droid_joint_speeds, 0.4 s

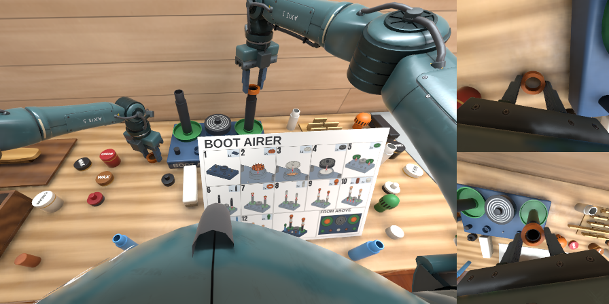R joints 100 6 -103 36 -75 91 6, 630 -113 233, 1 1 -100, 39 -92 0, 44. L joints 82 35 -108 70 -89 67 13, 546 251 12, 0 1 -100, -38 -93 -1, 44. Torso joints 386. Base. Head -3 49. Camera 107 -5 530, 65 -4 -76, -6 -100 0

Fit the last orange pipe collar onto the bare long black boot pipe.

[-0.09, 0.03, -0.02, 0.06, -0.03, -0.10, 0.02, 0.62, 0.00, 0.00, 0.00, 0.00, 0.00, 0.00, 0.00, 0.62, 0.000, 0.000, 0.000, 0.000, 0.00, 0.00]
